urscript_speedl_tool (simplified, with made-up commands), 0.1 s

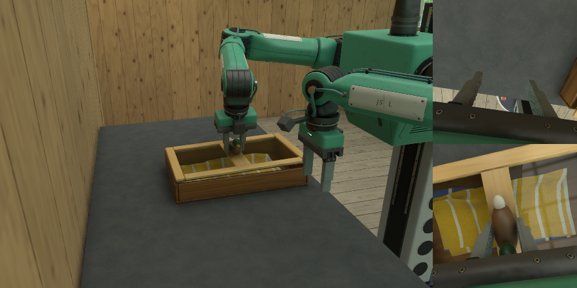R 45 427 992, -3 97 25, 97 -3 23, 35. L 216 390 729, 0 100 0, -25 0 97, 70. Base. Camera 522, -1 39 92, 100 2 0

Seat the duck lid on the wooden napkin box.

right: speedl(in_tool([0.012, -0.022, 0.009, 0.00, 0.00, 0.00]), a=5)
right: rq_move(255)
left: speedl(in_tool([0.000, 0.000, 0.000, 0.00, 0.00, 0.00]), a=5)
left: rq_move(92)
set_base([0.000, 0.000, 0.00])
